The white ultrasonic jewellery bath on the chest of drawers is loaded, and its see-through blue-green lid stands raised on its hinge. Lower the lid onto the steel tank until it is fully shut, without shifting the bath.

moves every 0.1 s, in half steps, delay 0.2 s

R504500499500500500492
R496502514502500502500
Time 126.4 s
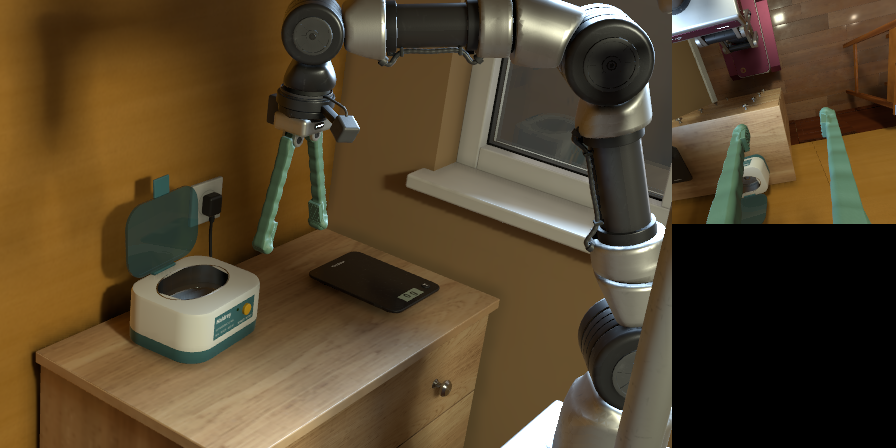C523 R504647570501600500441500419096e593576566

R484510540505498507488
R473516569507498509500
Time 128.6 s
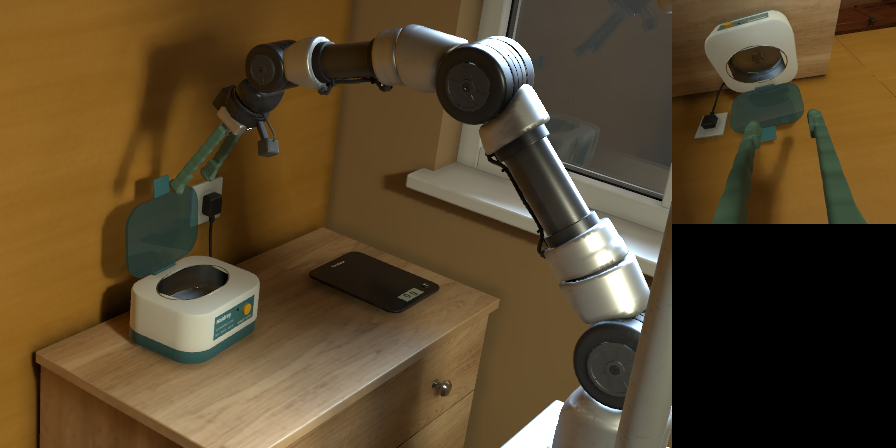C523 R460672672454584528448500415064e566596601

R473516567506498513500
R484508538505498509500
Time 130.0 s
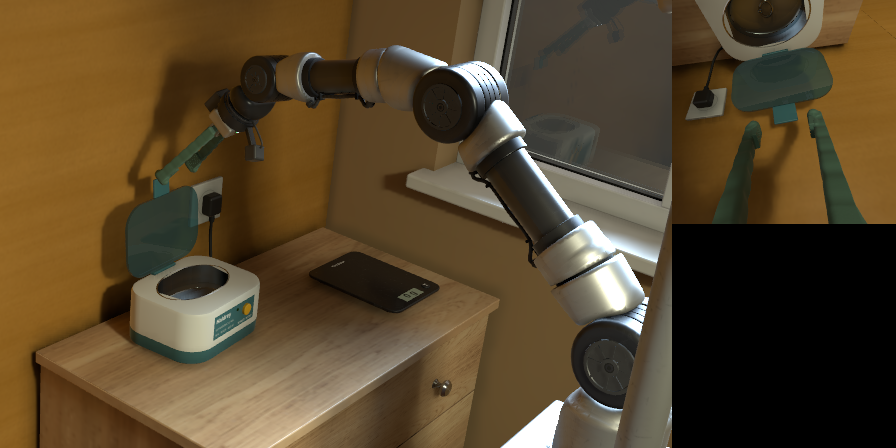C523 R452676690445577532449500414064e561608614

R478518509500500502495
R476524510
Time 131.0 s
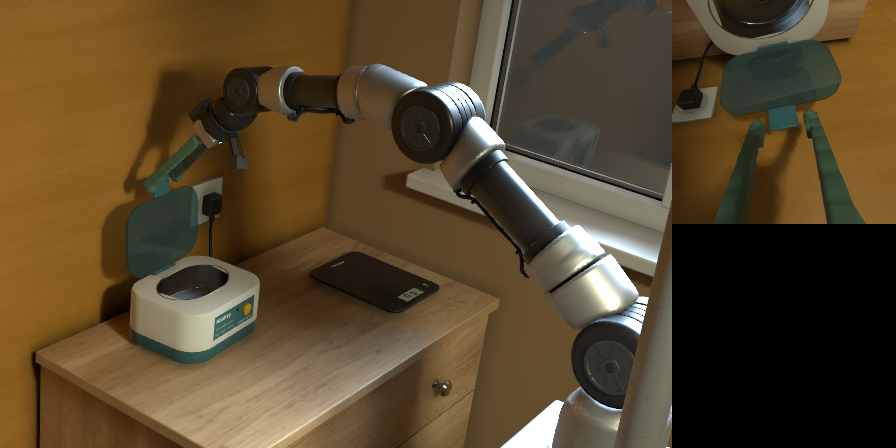C523 R445682694445577533449500414050e555618617

hold
hold
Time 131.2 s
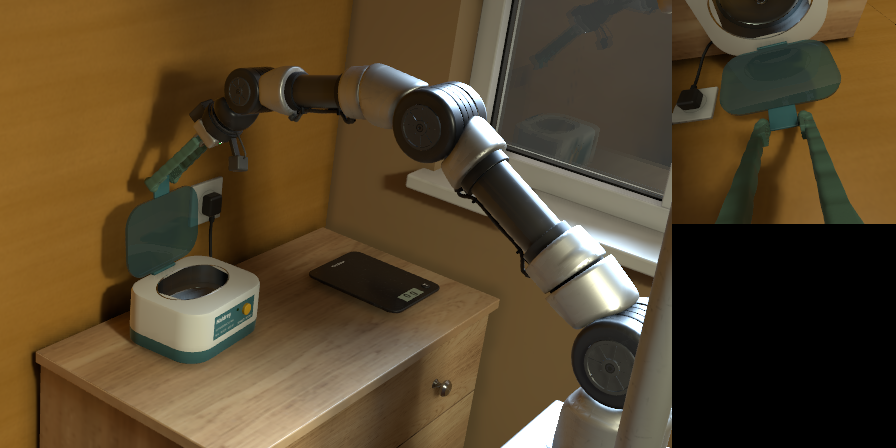C523 R445682694445577533449500414039e555617617

hold
R518498491500500500500
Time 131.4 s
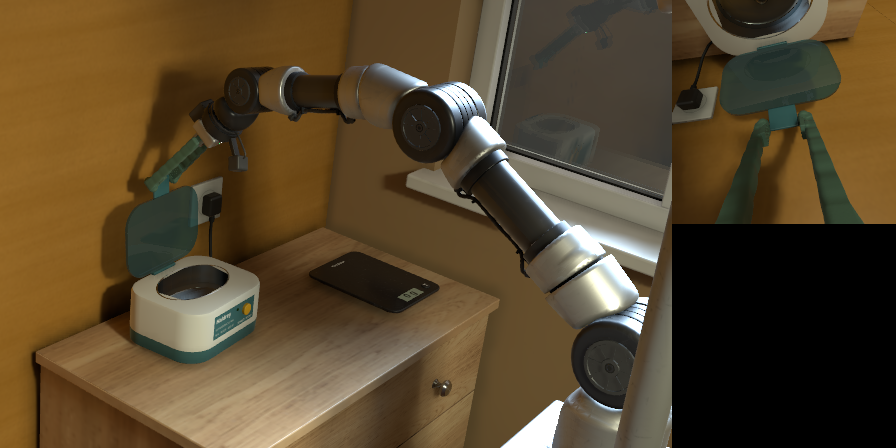C523 R445682694445577533449500414039e555617617

R529498482498500498500
R545498473
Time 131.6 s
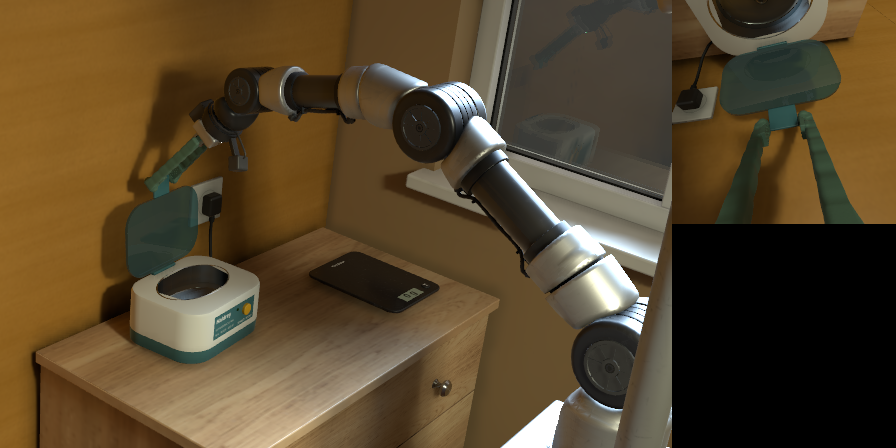C523 R445682694445576533449500414039e555617618

R554502468499500496500
R565510462497500495500
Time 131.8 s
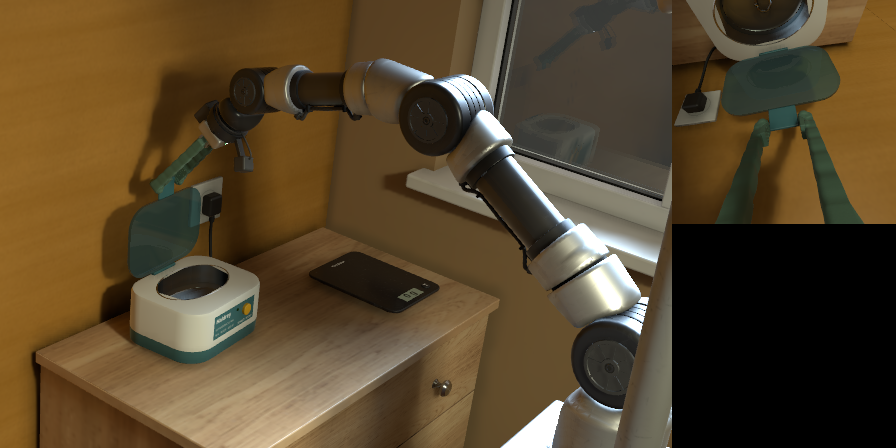C523 R449682692445577532449500414040e557614616

R572518457495500493500
R574530457495500493500
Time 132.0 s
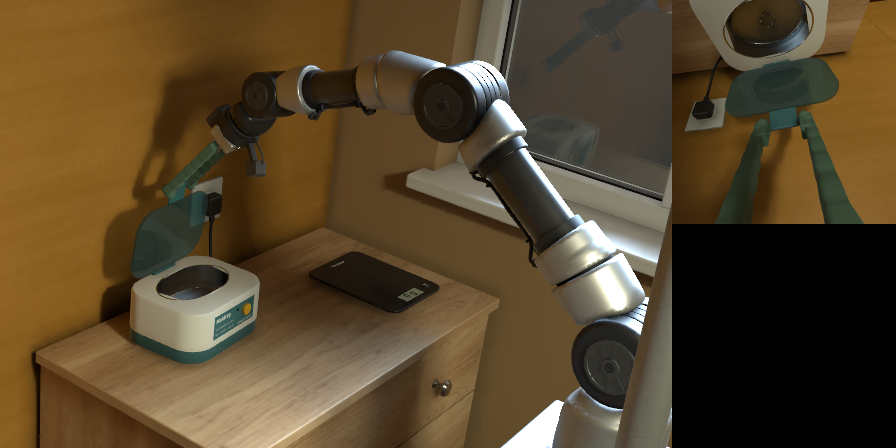C523 R455682688446578532449500414040e561608614

R569540458495500493500
R565550460495500493500
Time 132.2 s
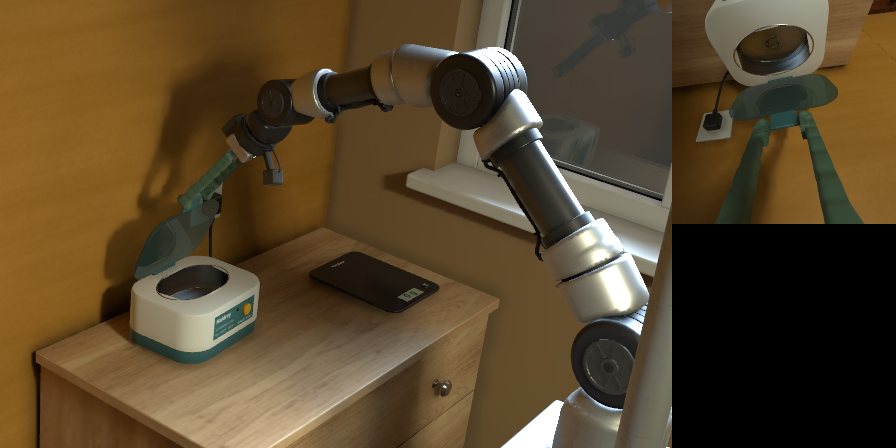C523 R463685683448579531449500414040e566602611

R561560463495500493500
R552566468495500493500
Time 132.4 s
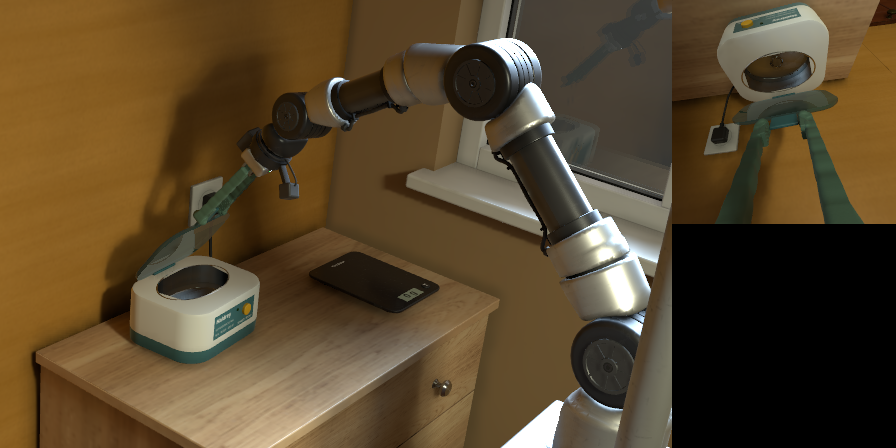C523 R470690679449581530449500414040e570598610

R543568474495500493500
R532568479497498493500
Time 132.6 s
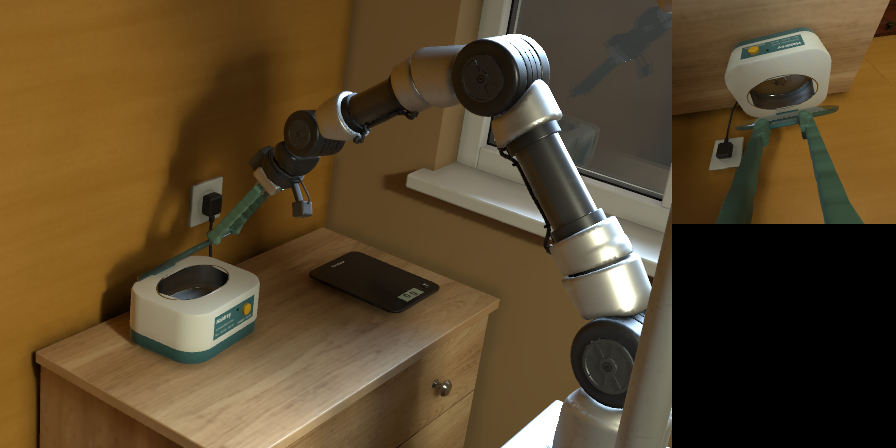C523 R476697676451582529449500414040e572596609

R523564483497498493500
R516556488497500495500
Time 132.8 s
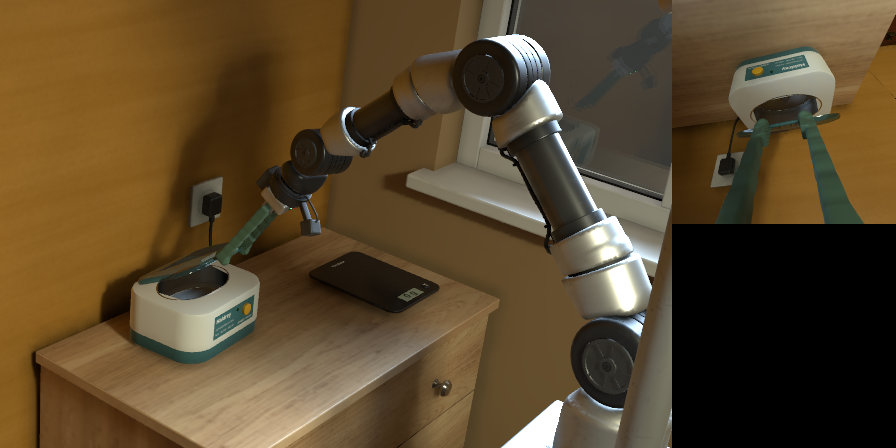C523 R480705673453584528449500414040e572597610

R509550491497500495500
R505538493
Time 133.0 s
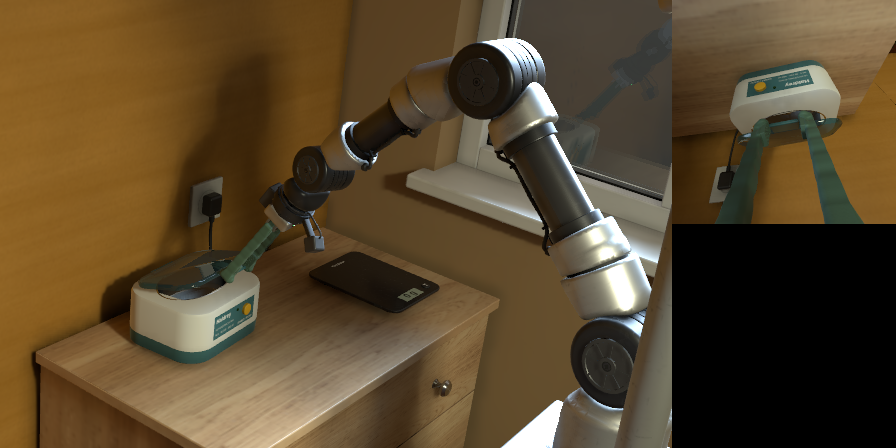C523 R482712672455585527449500414040e571598611

R503530494498500498500
R503520496
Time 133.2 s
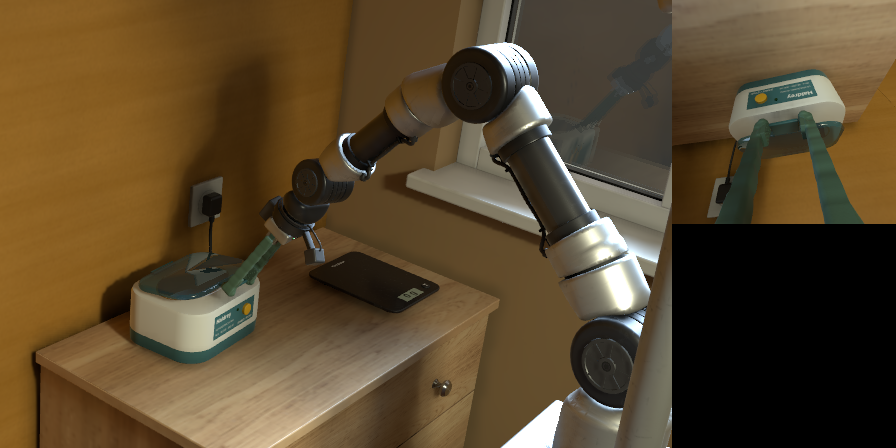C523 R483717671456586526449500414040e570600613

R501512496
hold
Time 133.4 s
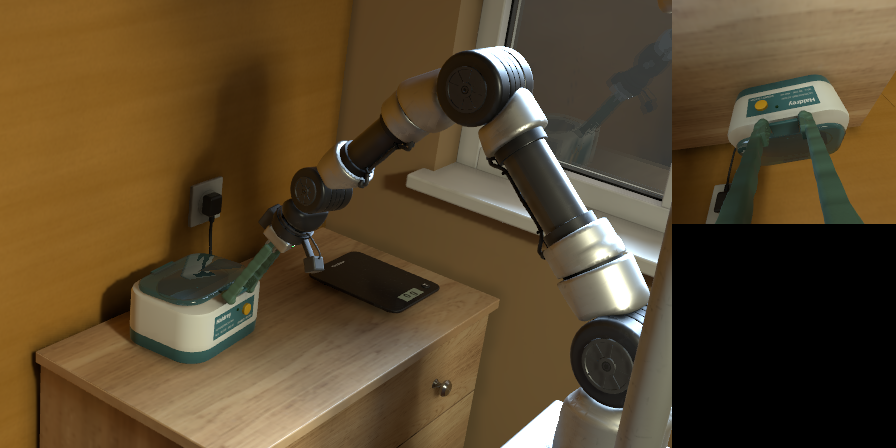C523 R483720671456586526449500414040e568602614

R501500496
hold
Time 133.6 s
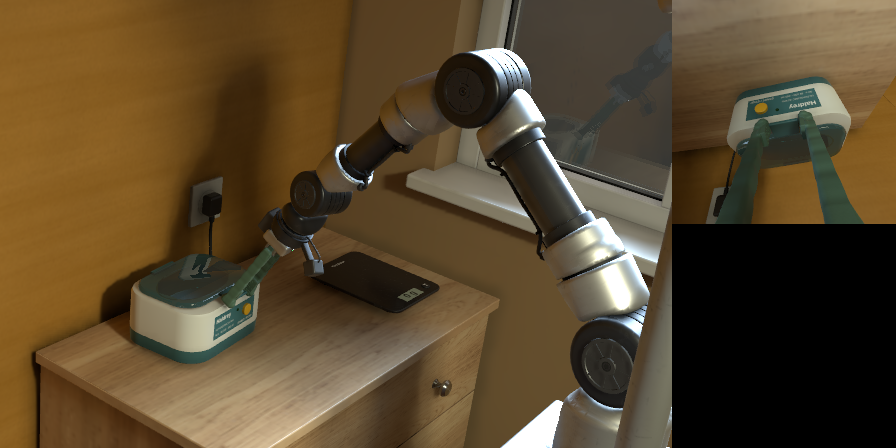C523 R483722671456586526449500414039e568603615

hold
R501498496498500500518
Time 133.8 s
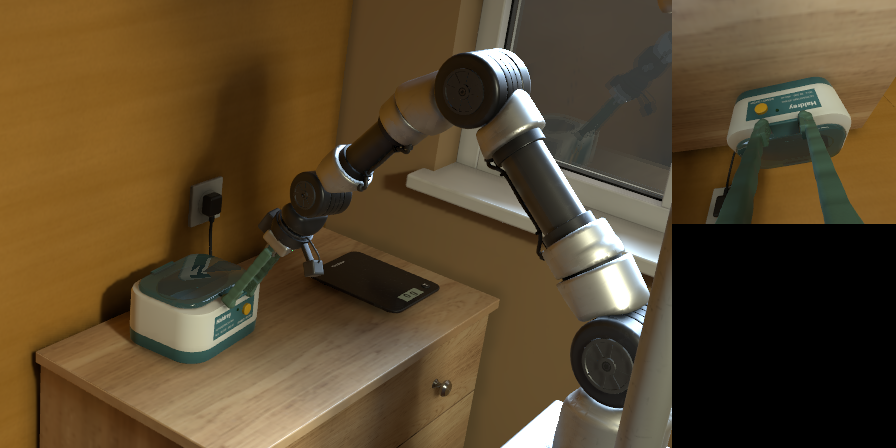C523 R483722671456586526449500414039e568603615

hold
R502498498500500500500
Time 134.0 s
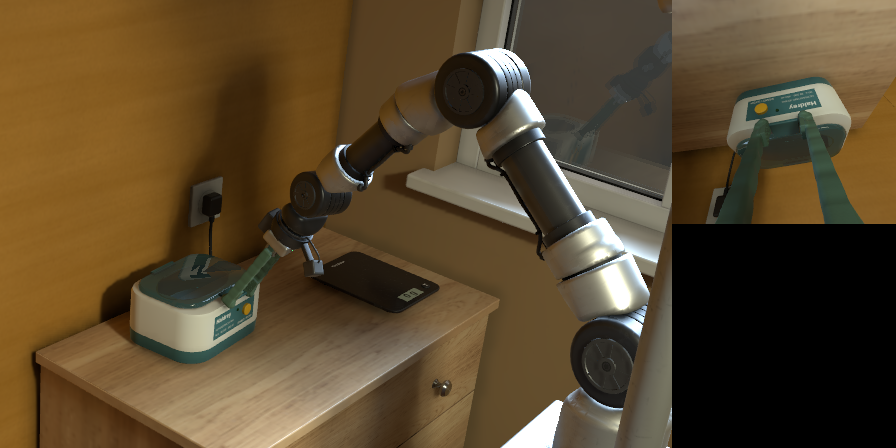C523 R483722671457586526449500414039e568603615

hold
R509484497500500500508
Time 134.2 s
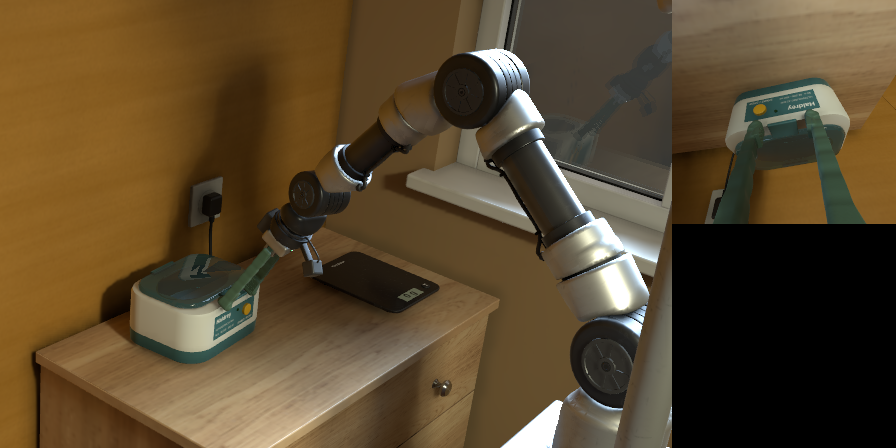C523 R483722671457587525449500414057e567603615

R518462491
R529438482500500500511
